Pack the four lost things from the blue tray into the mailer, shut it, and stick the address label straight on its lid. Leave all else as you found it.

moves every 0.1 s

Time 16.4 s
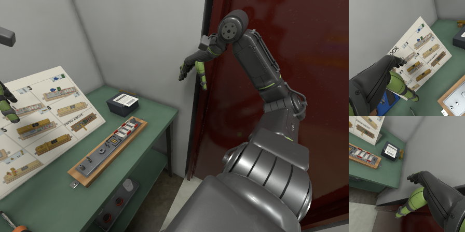C542 R518564373500600499428501569096t515488623i521606624m504606625r487607622l472604602e586565332 L390555321501600500573499432096t515512623i521394624m504394625r487393622l472396602e393540236 E453542

R500499498 L500499498
E509500
E531500
E564500
E597501
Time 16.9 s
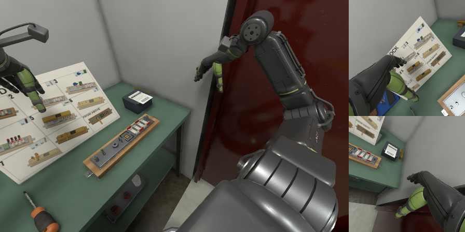C542 R540564368500600499440501580096t515488623i521606624m504606625r487607622l472604602e601565317 L406555337501600500561499421096t515512623i521394624m504394625r487393622l472396602e395540253 E463542

R500498499 E624501
E639501
E641501
E630501
E607501
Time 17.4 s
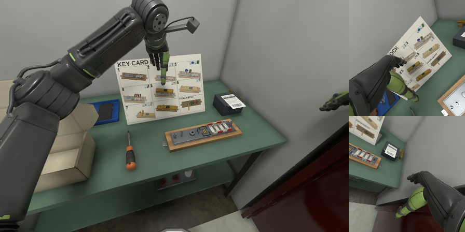C542 R621563308500600499507501600096t515488623i521606624m504606625r487607622l472604602e633565229 L499555372500600499494499400096t515512623i521394624m504394625r487393622l472396602e436540316 E503542

E573501
hold
hold
hold
hold
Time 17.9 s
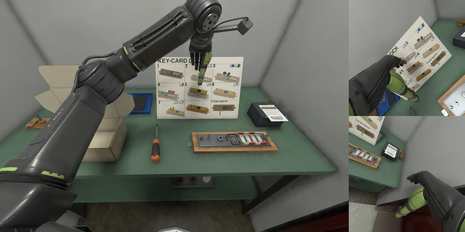C542 R633563283499600499525501597096t515488623i521606624m504606625r487607622l472604602e630565204 L526555370500600499476499403096t515512623i521394624m504394625r487393622l472396602e453540326 E514542

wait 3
R498497499 L499497499
R498492499e500494500 L499492499e501493500
R499485499e500486500 L499485499e501485500
R499478499e500480500 L498478499e501480500
R499473499e501475500 L498474500e502477499
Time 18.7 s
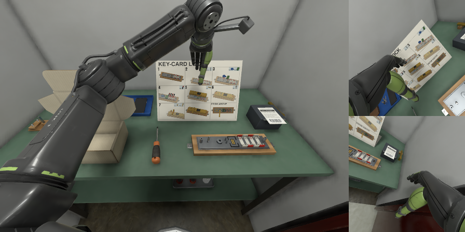C542 R633563283499600499525501597096t515488623i521606624m504606625r487607622l472604602e630564204 L526554370500600499475499403096t515512623i521394624m504394625r487393622l472396602e453540326 E514542

R498474499e501476500 L499475499e503478499
R498480499e500481500 L499480499e502481500
R499480499e500482500 L499480499e501481500
R499478500e500480500 L498479499e501480500
R499479500e500480500 L498479499e501480500
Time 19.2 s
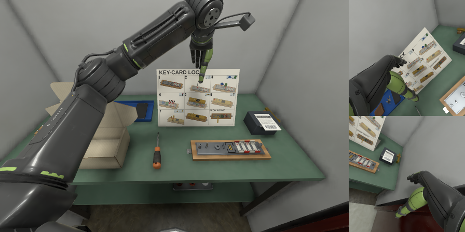C542 R633561283499600499525501597096t515488623i521606624m504606625r487607622l472604602e630563204 L526553370500600499475499403096t515512623i521394624m504394625r487393622l472396602e454539326 E514542

R498478499e500480500 L498479499e501479500
R498479499e500481500 L499479499e501480500
R499479499e500481500 L499479499e501480500
R499479499e500481500 L499480499e501480500
R499484499e499485500 L498485499e500483501
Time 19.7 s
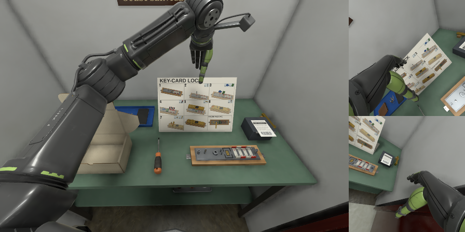C542 R633562283499600499525501597096t515488623i521606624m504606625r487607622l472604602e630563204 L526553370500600499475499403096t515512623i521394624m504394625r487393622l472396602e454539326 E514542

R498491499 L498491499e500490501
hold
hold
hold
hold
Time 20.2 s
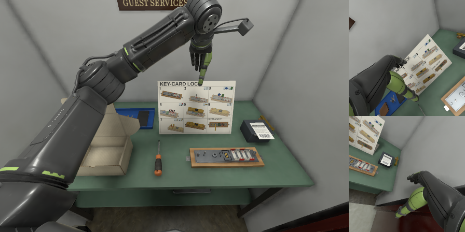C542 R633564283499600499525501597096t515488623i521606624m504606625r487607622l472604602e630565204 L526555370500600499476499403096t515512623i521394624m504394625r487393622l472396602e453541326 E514542

hold
B499503499
B497510498
B493520496
B490530493
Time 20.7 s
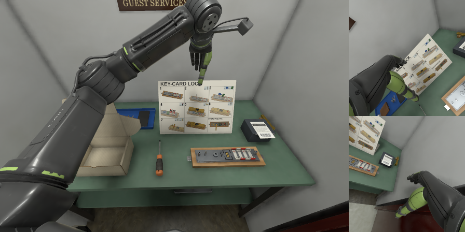C542 R632564283499600499525501597096t515488623i521606624m504606625r487607622l472604602e628565204 L525555370500600499475499403096t515512623i521394624m504394625r487393622l472396602e450541326 E514542

B487538491
B485546489
B482553488
B481558486
B480562486
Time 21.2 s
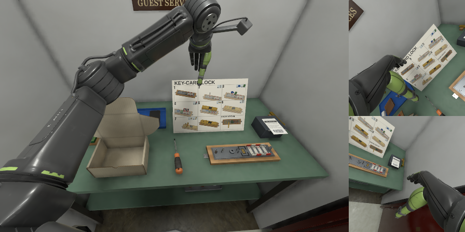C542 R633564283499600499525501597096t515488623i521606624m504606625r487607622l472604602e630565204 L525555370500600499476499403096t515512623i521394624m504394625r487393622l472396602e452541326 E514542

B479564485
B479565485
B479564485
B480561486
B481556487
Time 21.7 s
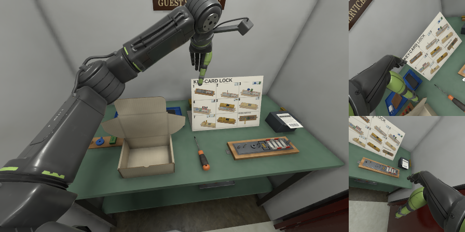C542 R633563283500600499525501597096t515488623i521606624m504606625r487607622l472604602e631565204 L526555370500600499476499403096t515512623i521394624m504394625r487393622l472396602e454541326 E514542

B483551488
B485545490
B488537492
B491528494
B494518496
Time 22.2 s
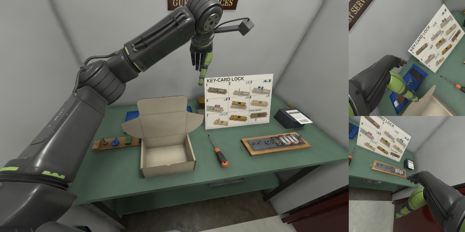C542 R634563283500600499525501597096t515488623i521606624m504606625r487607622l472604602e632565204 L526555370501600499475500403096t515512623i521394624m504394625r487393622l472396602e455541326 E514542

B497508498
hold
hold
hold
hold
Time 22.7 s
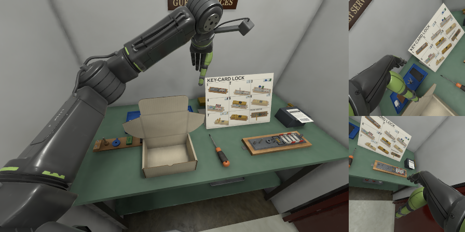C542 R633564283499600499525501597096t515488623i521606624m504606625r487607622l472604602e629565204 L526555370500600499475499403096t515512623i521394624m504394625r487393622l472396602e453541326 E514542

hold
hold
hold
hold
L500499499
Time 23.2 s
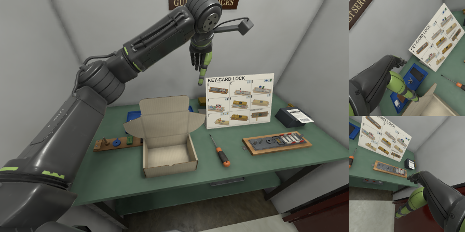C542 R633564283499600499525501597096t515488623i521606624m504606625r487607622l472604602e630565204 L526555370500600499476499403096t515512623i521394624m504394625r487393622l472396602e454541326 E514542

Lt500502499i500497498m500499499
Lt500509496i500489495m500493497r500497498l500499499
R497498499 Lt500517491i500481488m500485491r500489494l499493495
Lt498519487i500480486m500483489r500485491l499489492
Lt500515488i500489490m500484487r500484489l498482484
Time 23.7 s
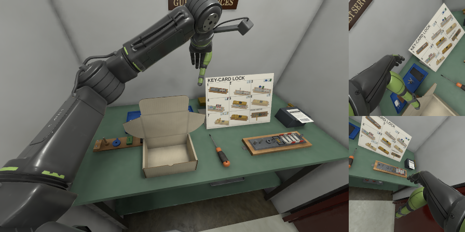C542 R633564283499600499525501597096t515488623i521606624m504606625r487607622l472604602e630565204 L526555370500600499475499403096t515528615i521378615m504380617r487383616l472391599e453541326 E514542

Lt500508492i500492492m500489491
Lt500503496m500494495r500494494l499492492
Lr500495495
L497500499t500498502i500504503m500504503r500503502l500502502
L491507504501503500500t501490509i500512510m500513510r500511509l502510509
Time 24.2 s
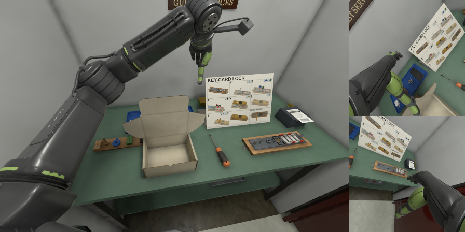C542 R633564283499600499525501597096t515488623i521606624m504606625r487607622l472604602e630565204 L526555370500600499475499403096t514535607i521371608m504370609r487372607l470379588e453541326 E514542

L482517511501507501500t501488510
L472529519502511502500t500489508i500511508m500511508r500505504l501503503
L466537523503514503500t500493504i500506504m500505504r500504503l500502502
L463541526503515503500i500501500m501500500r500503502l500501501
L463541526503515503500t500497501i500506503m500503501
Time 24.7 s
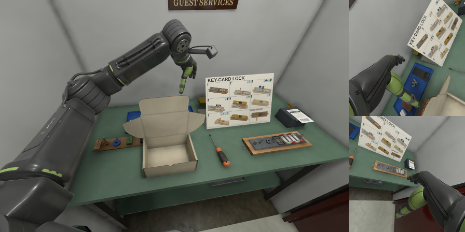C542 R633564283499600499525501597096t515488623i521606624m504606625r487607622l472604602e630565204 L512571380496600504456502410096t515521618i521385619m504384620r487384616l472388597e438553327 E514542

L463541525503515503500t500504498i500501501m500501501
L463541525503515503500t500499500i500499500m499500500
L462540525504516503500t500488504i500505501m500504501e475520492
L461541525504516503500t500499500i500499500m500501500e478516492
L460541522503516503500t500497501i500503502m500502501
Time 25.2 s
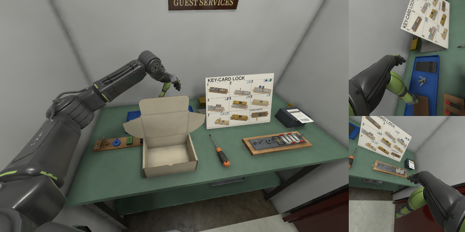C542 R633564283499600499525501597096t515488623i521606624m504606625r487607622l472604602e630565204 L492594395492599512432503427096t515514621i521389620m504388621r487385617l472388597e423564323 E514542

L459541519503515503500t500506498i500497499m500498500
L457541514504516503500
L455542509504516503500
L454539503504516503500
L455537499504515503500
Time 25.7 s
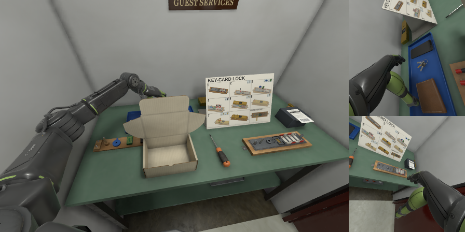C542 R633564283499600499525501597096t515488623i521606624m504606625r487607622l472604602e630566204 L469617402491598520413503450096t515520619i521386620m504386621r487385617l472388597e414574317 E514542

L461530496503513503500
L472521495502509502500
L484511497501505501500
hold
hold
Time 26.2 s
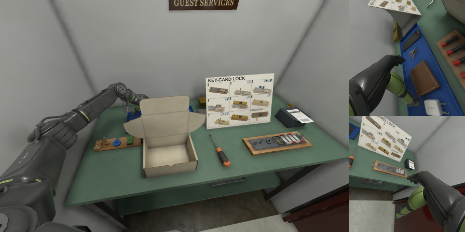C542 R633564283499600499525501597096t515488623i521606624m504606625r487607622l472604602e631565204 L456627401492597524407502463096t515520619i521386620m504386621r487385617l472388597e410578314 E514542

hold
L500499498
hold
L499503500
L501513502500501500500
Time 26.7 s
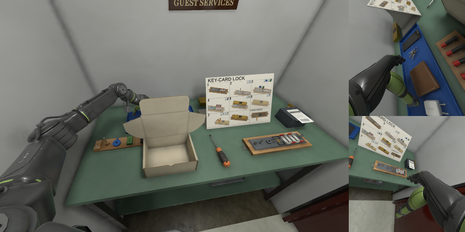C542 R633564283499600499525501597096t515488623i521606624m504606625r487607622l472604602e631565204 L456628401492597524407501463096t515520619i521386620m504386621r487385617l472388597e410579314 E514542

L503522503500502500500
L502525502500502500500
L502524501
L500521500501501500500
L499516499
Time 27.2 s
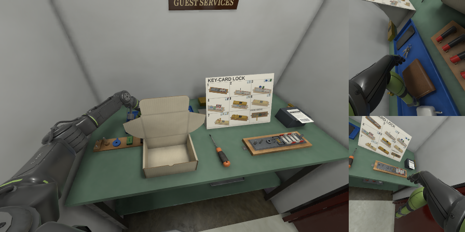C542 R633564283499600499525501597096t515488623i521606624m504606625r487607622l472604602e630565204 L458640402492597524406501466096t515520619i521386620m504386621r487385617l472388597e415584314 E514542

L497511499
L497507498500500500500
L497506498
L498506499
L499503499
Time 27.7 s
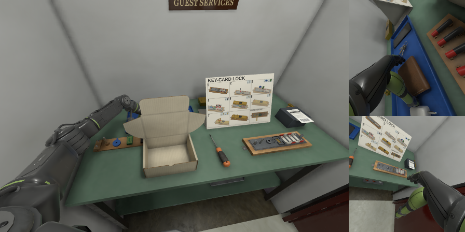C542 R633564283499600499525501597096t515488623i521606624m504606625r487607622l472604602e630565204 L457645402492597525406501466096t515520619i521386620m504386621r487385617l472388597e417586314 E514542

hold
hold
hold
hold
L498498498
hold
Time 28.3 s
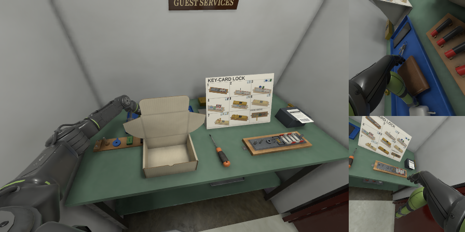C542 R633564283499600499525501597096t515488623i521606624m504606625r487607622l472604602e630565204 L457645402492597525406501466096t515520619i521386620m504386621r487385617l472388597e416586314 E514542

hold
hold
Lt500495503i500505503m500505503r500505503l500504503
hold
Lt500494503i500505503m500506503r500505503l500504503
Lt500495502i500506503m500506502r500505502l500505503
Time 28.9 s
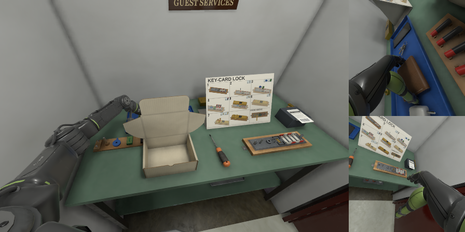C542 R633564283499600499525501597096t515488623i521606624m504606625r487607622l472604602e630565204 L457645402492597525406501466096t515516621i521390622m504392624r488390620l472392600e416586314 E514542

Lt501500500i500501500m500505501r500505502l500506504
Lt500496501i500503501m500501500r500506501
Lt500487503i500507502m500501500
Lt499478505i500510503m500503500
Lt499475505i500512504m500506501r500504501
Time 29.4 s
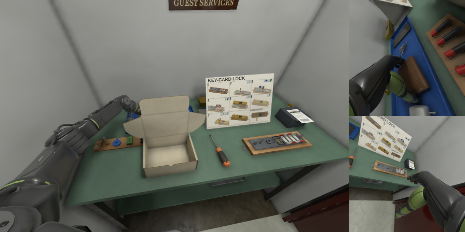C542 R633564283499600499525501597096t515488623i521606624m504606625r487607622l472604602e631565204 L457645402492597525406501466096t515513622i521392623m504393624r487395621l472398603e416586314 E514542

Lt499478504r500506501
Li500512504
hold
hold
L499493499
L499486499e495491502
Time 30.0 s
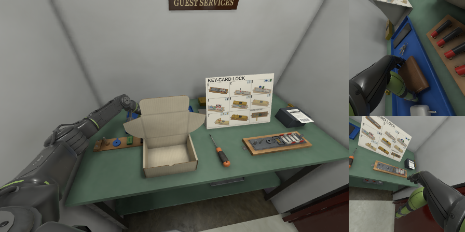C542 R633564283499600499525501597096t515488623i521606624m504606625r487607622l472604602e630565204 L457644402492597525406501466096t515512623i521391623m504393625r487397621l472398604e416586314 E514542

L499474500
L500463500i500514504m500507501r501502501
L505451499
L511443498
L518441497r500503501
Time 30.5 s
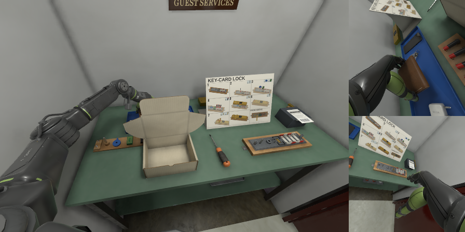C542 R633564283499600499525501597096t515488623i521606624m504606625r487607622l472604602e631566204 L460621402492597525406501466096t515511623i521391623m504393625r488397622l472398604e411577315 E514542

L521442497
L514441498e505473510
L503440499
L488442500
L479447501
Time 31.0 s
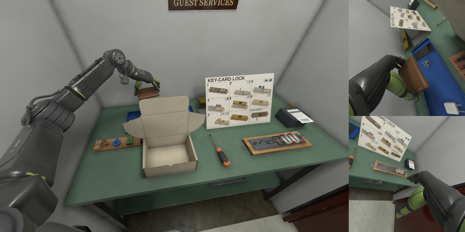C542 R633564283499600499525501597096t515488623i521606624m504606625r487607622l472604602e630565204 L462590401492597525406501466096t515512623i521391623m504393625r487398622l472398604e412564319 E514542

L478459501
L484471501
L491485500
hold
hold
Lt499481504i499514504r501502500
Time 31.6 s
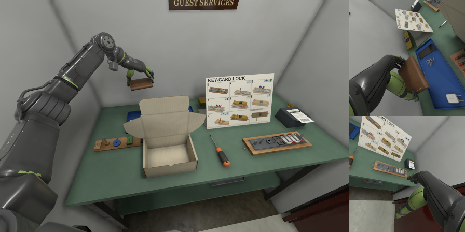C542 R633564283499600499525501597096t515488623i521606624m504606625r487607622l472604602e630565204 L457580402493597525406501466096t515512623i521391623m504393625r487398622l472398604e412558319 E514542

L499498499
Le504503502
Le508509504
L500500499e512515505
Le513515505
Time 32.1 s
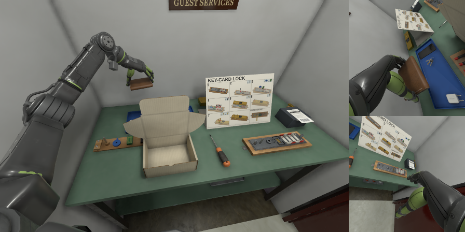C542 R633564283499600499525501597096t515488623i521606624m504606625r487607622l472604602e631565204 L457579402493597525406502466096t514513623i521392623m504394625r488398622l472398604e415561320 E514542

Le513514504
Le514513504
Le516512505
L499498499e516511504
Le517510504
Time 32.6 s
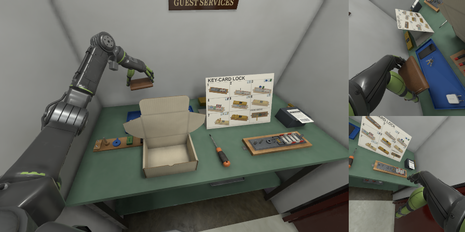C542 R633564283499600499525501597096t515488623i521606624m504606625r487607622l472604602e630565204 L457579402493597525406502466096t514513623i521392623m504394625r488398622l472398604e422568322 E514542

Lt501480503i499512503m499506500e519510504
Le518507504
L499499499500500501500
hold
Lt499482503i500514504m499508501r500503501
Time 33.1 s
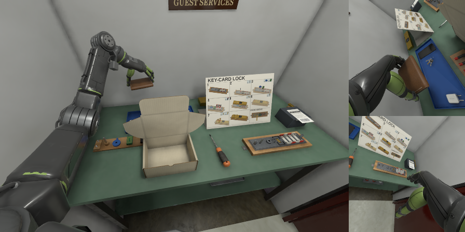C542 R633564283499600499525501597096t515488623i521606624m504606625r487607622l472604602e630565204 L457580402492597524406501466096t516511623i521391623m504393624r488398622l472398604e428572323 E514542

hold
hold
B499497503
B497487514
B495473529
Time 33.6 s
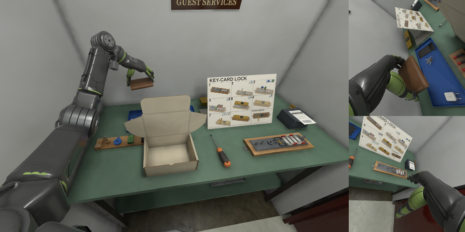C542 R634563283500600499525501597096t515488623i521606624m504606625r487607622l472604602e631565202 L457580402492597524406501466096t516511623i521391623m504393625r487398622l472398604e429571324 E514542

Lt498483503r501503501 B493461542
L507496495 B491454548
B491453548
B492459542
B494471531
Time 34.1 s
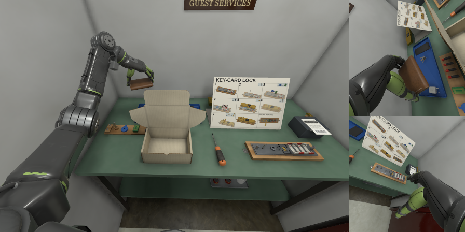C542 R633564283499600499525501597096t515488623i521606624m504606625r487607622l472604602e627565205 L456579402491596525406500466096t515512623i521392623m504394625r488399622l472398604e425572326 E514542

B497486516
hold
hold
Lt497482503i500513504m500507501r501501500
hold
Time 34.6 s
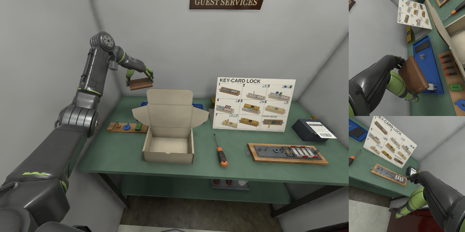C542 R633563283500600499525501597096t515488623i521606624m504606625r487607622l472604602e632565203 L457580402492597524406501466096t514512623i521392623m504393625r488398622l472398604e429571322 E514542

hold
hold
Lt500482504r500503501
hold
hold
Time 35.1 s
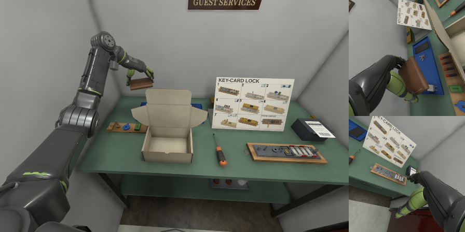C542 R633564283499600499525501597096t515488623i521606624m504606625r487607622l472604602e630565204 L457580402492597524406501466096t513514622i521393623m504394625r488399622l472398604e427572323 E514542

L491499485500502500500t501481504i500511503m499506501r500501500
L485499470500503500500
L477500456500504500500
L473501448500506499500e461524475
L472503443500507499500e448516467
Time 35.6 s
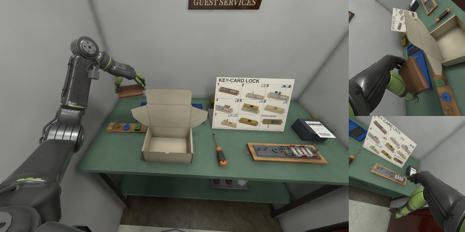C542 R633564283499600499525501597096t515488623i521606624m504606625r487607622l472604602e630565204 L447580383494596526404501473096t514513622i521393623m504394625r488399622l472398604e415581315 E514542

L476505442499507500500e444507461
L492511442498508500500e454507461
L509518445498509499500t501481503r500502500
L528524455499508499500
R497498500 L499499499500501500500t501478504m500505500r500501500
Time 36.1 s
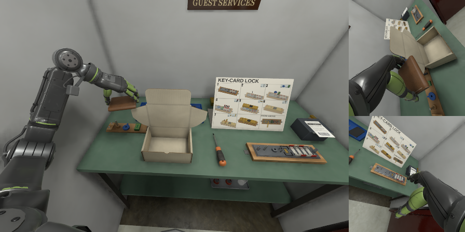C542 R633564283499600499525501597096t515488623i521606624m504606625r487607622l472604602e630565204 L444583366495596526402501481096t515512623i521392623m504393625r487399622l472398604e397585303 E514542

Li499513504
hold
L500498498
Lt499479504i500514504m500507501r501500500
B500498501
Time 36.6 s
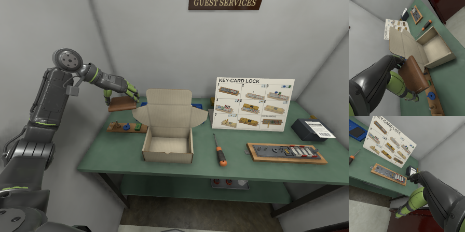C542 R633564283499600499525501597096t515488623i521606624m504606625r487607622l472604602e631565204 L445583366495596527402500482096t515512623i521392623m504393625r488399622l472398604e398585302 E514542

B499490507
B499477518
B498464529
B498454536
B498449539
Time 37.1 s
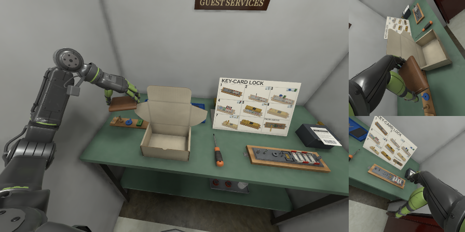C542 R634564283500600499525501597096t515488623i521606624m504606625r487607622l472604602e629566203 L446583365496596527402500482096t514512623i521392623m504393625r488399622l472398604e398585305 E514542

B498449539
B498454536
B498465529
B499478518
B500492507
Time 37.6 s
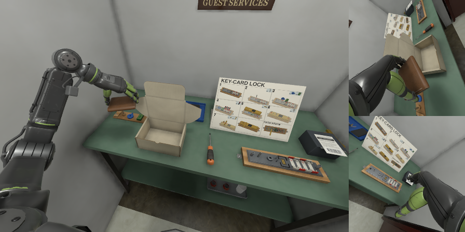C542 R632564284499600499525501597096t515488623i521606624m504606625r487607622l472604602e628565205 L443583366495596527402500482096t514512623i521392623m504393625r488399622l472398604e395585303 E514542

hold
hold
hold
hold
hold
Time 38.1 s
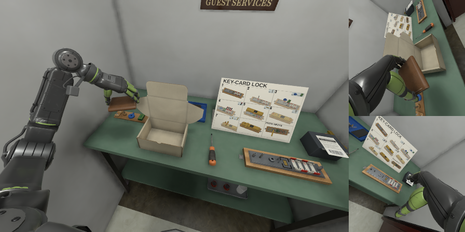C542 R634563283500600499526501597096t515488623i521606624m504606625r487607622l472604602e631565204 L445583366496596526402501482096t514512623i521392623m504393625r488399622l472398604e398585302 E514542

hold
hold
hold
L500501499
L510509499500502500500
